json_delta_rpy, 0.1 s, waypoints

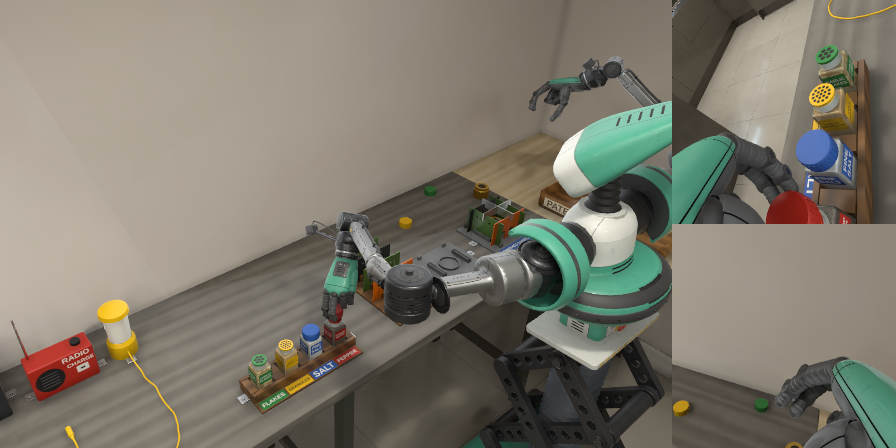R 446 -358 418, 14 45 -88, 99 -5 13, 60, tips 16 9 125, 24 84 125, 6 84 125, -10 41 66, -22 39 59. L 393 481 129, 0 0 -100, 57 -82 0, 36, tips 15 -20 124, 25 -71 125, 6 -71 125, -10 -42 56, -22 -42 51. Base. Camera -489 1158 1130, 66 -51 -56, -61 -79 0

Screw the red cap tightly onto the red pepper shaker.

{"right": {"position": {"x": -0.9, "y": -0.1, "z": 0.3}, "rotation": {"roll": 0.0, "pitch": -0.3, "yaw": 0.0}, "grip": 0.64, "thumb": {"thumb_x": -0.4, "thumb_y": -0.7, "thumb_z": 0.0}, "index": {"index_x": -0.1, "index_y": -0.6, "index_z": 0.0}, "middle": {"middle_x": 0.0, "middle_y": -0.1, "middle_z": -0.3}, "ring": {"ring_x": -0.1, "ring_y": 0.0, "ring_z": 0.1}, "little": {"little_x": 0.8, "little_y": 0.1, "little_z": 0.2}}, "left": {"position": {"x": 0.3, "y": 0.0, "z": -6.4}, "rotation": {"roll": 0.1, "pitch": 0.0, "yaw": -0.7}, "grip": 0.23, "thumb": {"thumb_x": 2.7, "thumb_y": -25.6, "thumb_z": -7.0}, "index": {"index_x": -2.9, "index_y": 13.3, "index_z": -4.0}, "middle": {"middle_x": -0.3, "middle_y": 12.4, "middle_z": -3.9}, "ring": {"ring_x": -0.1, "ring_y": 0.7, "ring_z": 0.2}, "little": {"little_x": 0.6, "little_y": 0.8, "little_z": 0.7}}}
